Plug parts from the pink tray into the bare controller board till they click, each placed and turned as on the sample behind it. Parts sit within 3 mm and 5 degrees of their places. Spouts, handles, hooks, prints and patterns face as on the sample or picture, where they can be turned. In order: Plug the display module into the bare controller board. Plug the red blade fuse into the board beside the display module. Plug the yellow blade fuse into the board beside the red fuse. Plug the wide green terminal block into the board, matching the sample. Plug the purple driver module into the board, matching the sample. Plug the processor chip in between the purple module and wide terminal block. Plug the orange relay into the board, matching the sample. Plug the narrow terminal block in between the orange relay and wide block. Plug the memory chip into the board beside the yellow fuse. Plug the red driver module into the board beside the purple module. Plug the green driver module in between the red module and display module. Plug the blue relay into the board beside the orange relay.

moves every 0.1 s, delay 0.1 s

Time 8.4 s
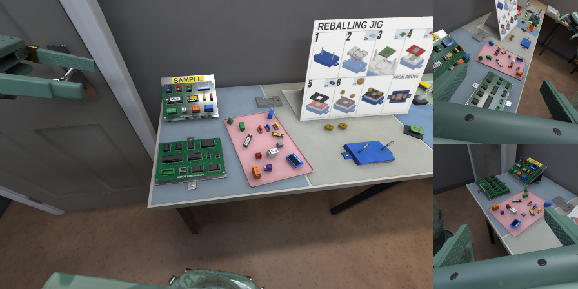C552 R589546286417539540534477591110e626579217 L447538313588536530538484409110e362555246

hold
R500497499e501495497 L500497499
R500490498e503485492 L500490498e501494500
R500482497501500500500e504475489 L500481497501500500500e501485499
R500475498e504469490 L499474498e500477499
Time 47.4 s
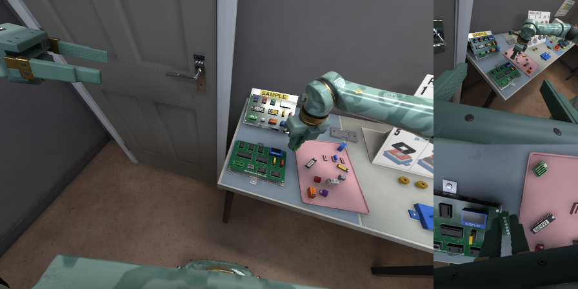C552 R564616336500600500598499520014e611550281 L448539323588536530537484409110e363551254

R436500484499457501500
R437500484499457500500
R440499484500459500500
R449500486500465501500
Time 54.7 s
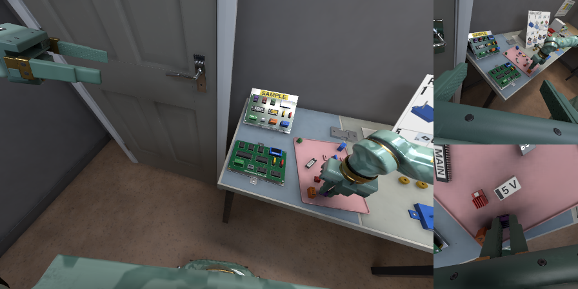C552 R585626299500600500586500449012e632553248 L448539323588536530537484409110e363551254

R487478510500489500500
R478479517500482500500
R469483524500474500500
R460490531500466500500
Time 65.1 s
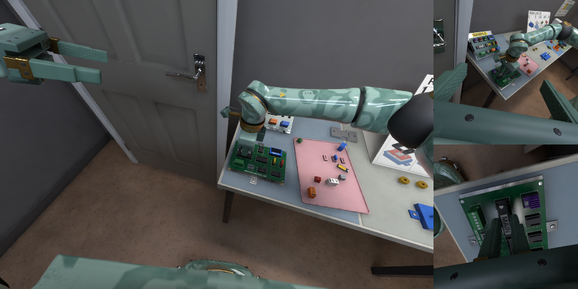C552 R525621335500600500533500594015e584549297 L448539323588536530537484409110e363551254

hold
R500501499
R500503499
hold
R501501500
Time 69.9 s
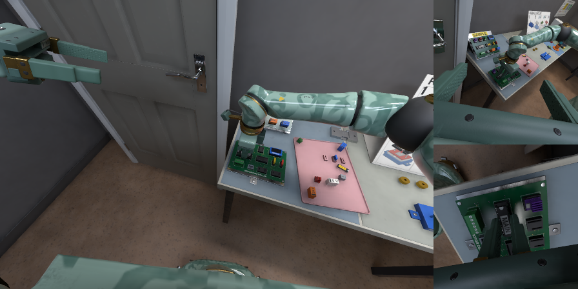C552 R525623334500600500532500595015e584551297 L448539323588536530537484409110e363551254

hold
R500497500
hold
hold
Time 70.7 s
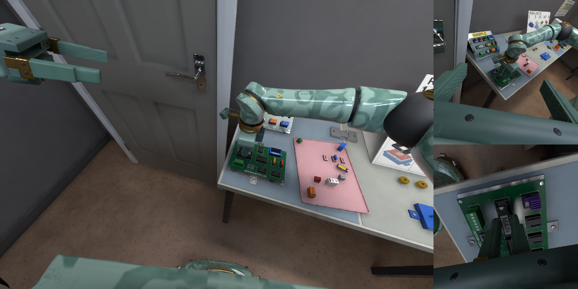C552 R525622335504600498532500595015e582549298 L448539323588536530537484409110e363551254

R500501499
hold
R501501500
R500502500
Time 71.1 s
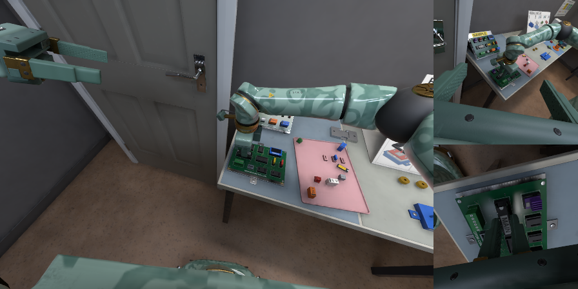C552 R525622334509600497531500595015e578548299 L448539323588536530537484409110e363551254

R500502499
R500502499
hold
hold
R500500499499501499500
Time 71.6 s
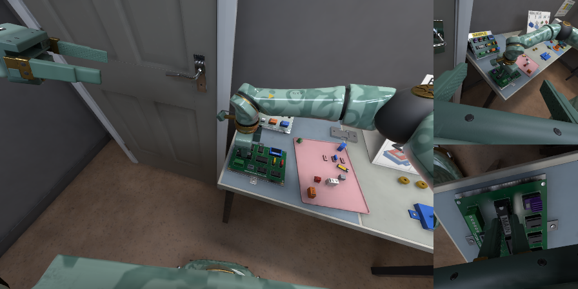C552 R525623335509600497531500595015e578548299 L448539323588536530537484409110e363551254

R500499499
R500500500
hold
R500501499
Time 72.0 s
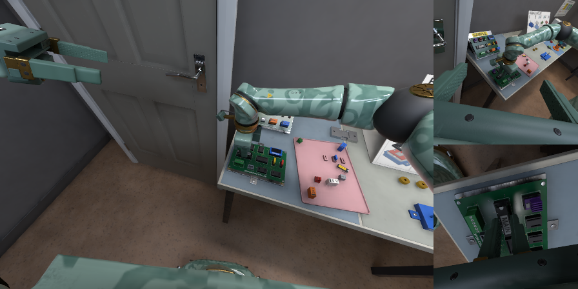C552 R525623334510599496532500595015e578548299 L448539323588536530537484409110e363551254

hold
hold
R500499499
R500498499
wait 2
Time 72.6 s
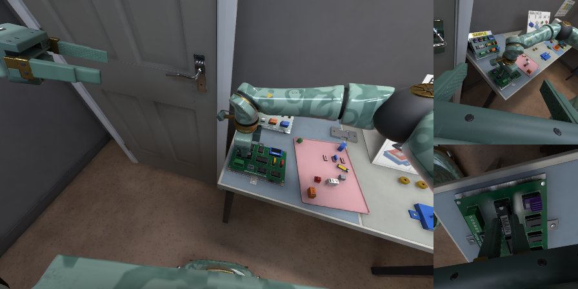C552 R525622334510599496532500595015e578548299 L448539323588536530537484409110e363551254

R500500500
R500502500
hold
R500501499
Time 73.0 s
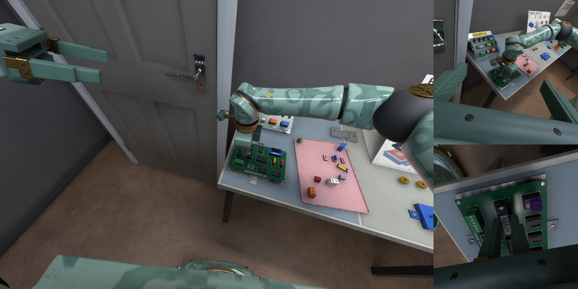C552 R525623335510599496532500595015e578548299 L448539323588536530537484409110e363551254

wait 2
R500502499
R500504499
R500506499
R500507499
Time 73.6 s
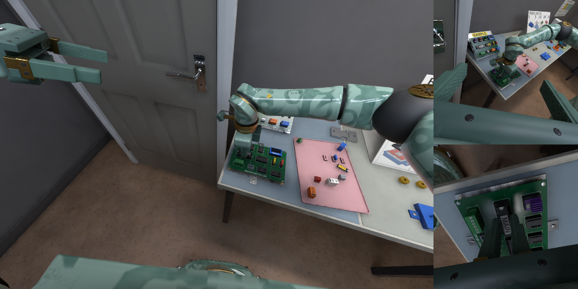C552 R525623335510599497532500595015e578548299 L448539323588536530537484409110e363551254

R500510499
R500512499
R500513499
R500512499
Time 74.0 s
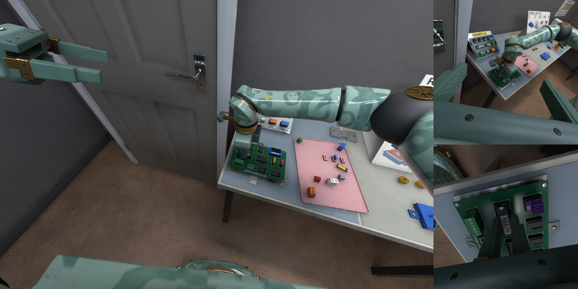C552 R525624335510599497532500595015e577549300 L448539324588536530537484409110e363552254

hold
hold
R500508499
R500504499
R500501499
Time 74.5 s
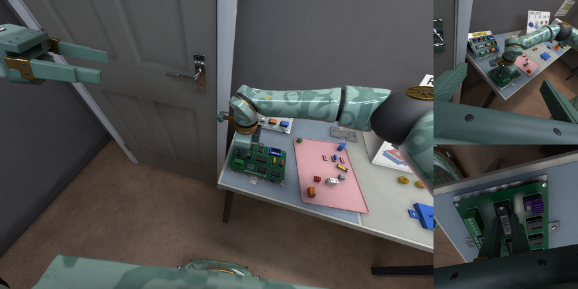C552 R525624335510599497532500595015e577549300 L448539324588536530537484409110e363552254

R500499499
hold
R500498499
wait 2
R500498499500500499510
R500498499500500499508
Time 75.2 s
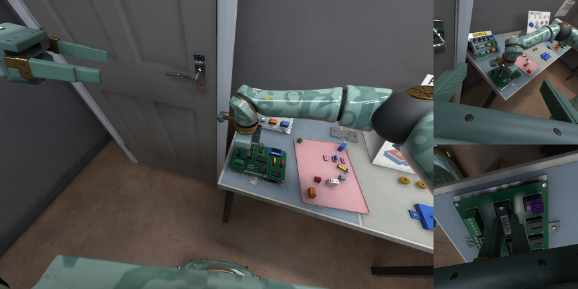C552 R525624334510599497532500595015e578549299 L448539323588536530537484409110e363551254

hold
hold
R501498500
R502495499500501500500
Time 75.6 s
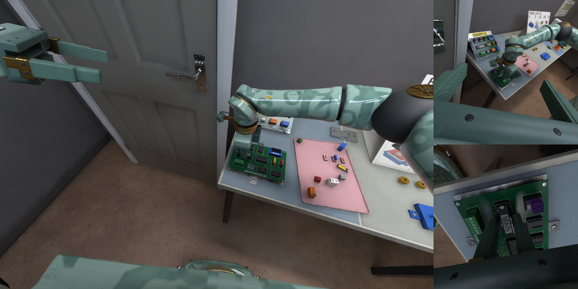C552 R525624334511599497532500595023e577548299 L448539323588536530537484409110e363551254

R507491494501506501500e515500496
R516487487502514503500
R529488479503525505500
R541492471504535505500
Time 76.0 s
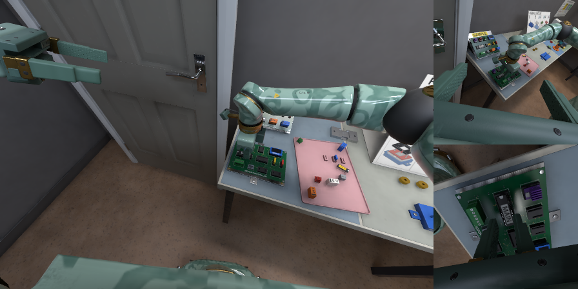C552 R530619331508600497546499589023e589548295 L448539323588536530537484409110e363551254

R549496465503541504503
R552498462502545503500
R553500461501546502500
R554500460500547501500
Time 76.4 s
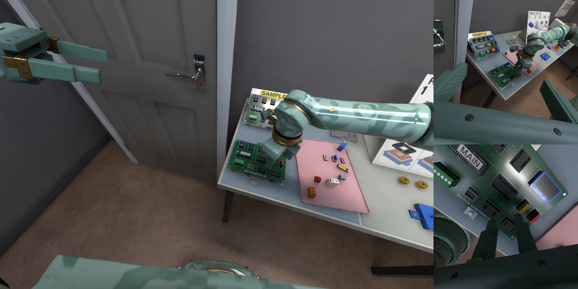C552 R548618318501600500584499554026e608550283 L448539323588536530537484409110e363551254

R550502463500544500500
R542506469499537499500
R531508477499527499500
R520508485499518500500
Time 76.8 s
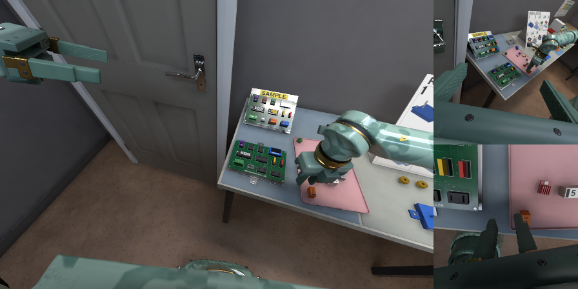C552 R568619303500600500600500494026e626552262 L448539323588536530537484409110e363551254

R510505492500509500500
hold
hold
R500500500
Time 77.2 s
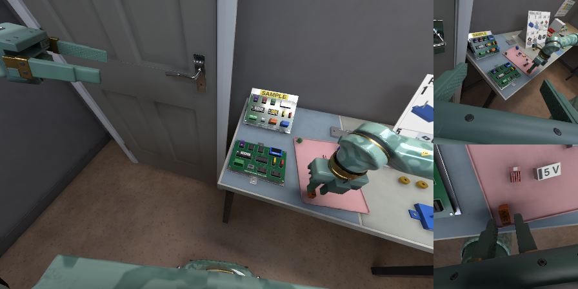C552 R574621299500600500597500477026e629552255 L448539323588536530537484409110e363551254

hold
hold
R500505500
R500511501
R500514501
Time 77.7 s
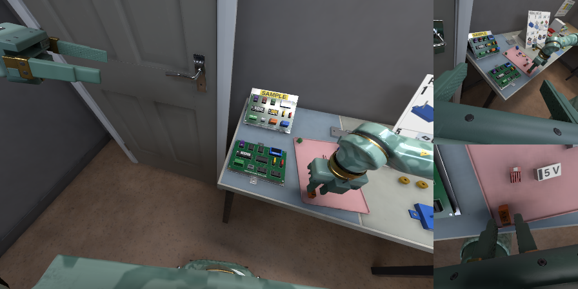C552 R574622299500600500597500477026e629553255 L448539323588536530537484409110e363551254

R500513500
R500509500
R500504500
hold
